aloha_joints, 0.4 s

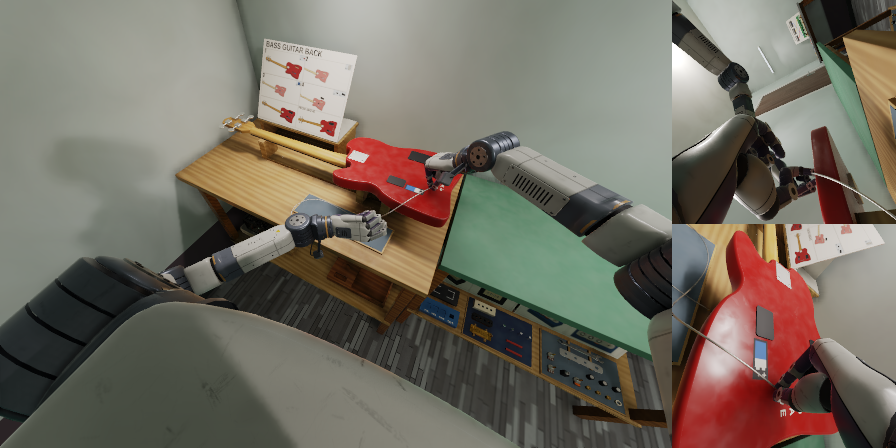R joints 81 17 -89 65 78 -46 -12, 704 -12 960, 18 -11 -98, 54 84 0, 0, tips 14 41 126, 17 51 126, 7 44 64, -9 41 57, -21 40 52. L joints 5 39 -29 106 -42 28 4, 521 95 950, 91 -41 -8, 38 89 -26, 5, tips 17 -32 106, 18 -61 108, 7 -44 74, -10 -40 66, -22 -39 59. Torso joints 737. Base. Head 26 53. Camera 117 32 1440, 54 26 -80, 44 -90 0
[0.082, 0.677, -0.498, 1.853, -0.738, 0.496, 0.078, 0.05, 0.017, -0.032, 0.106, 0.018, -0.061, 0.108, 0.007, -0.044, 0.074, -0.010, -0.040, 0.066, -0.022, -0.039, 0.059, 1.410, 0.303, -1.549, 1.128, 1.358, -0.810, -0.205, 0.00, 0.014, 0.041, 0.126, 0.017, 0.051, 0.126, 0.007, 0.044, 0.064, -0.009, 0.041, 0.057, -0.021, 0.040, 0.052, 0.737, 0.000, 0.000, 0.000, 0.453, 0.925]

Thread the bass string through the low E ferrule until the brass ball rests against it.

[0.083, 0.677, -0.498, 1.852, -0.738, 0.497, 0.078, 0.06, 0.017, -0.032, 0.107, 0.018, -0.061, 0.107, 0.007, -0.044, 0.074, -0.010, -0.040, 0.065, -0.021, -0.039, 0.059, 1.375, 0.258, -1.453, 0.955, 1.556, -0.887, -0.358, 0.00, 0.016, 0.055, 0.121, 0.019, 0.038, 0.121, 0.007, 0.045, 0.063, -0.010, 0.042, 0.056, -0.021, 0.041, 0.051, 0.737, 0.000, 0.000, 0.000, 0.451, 0.925]
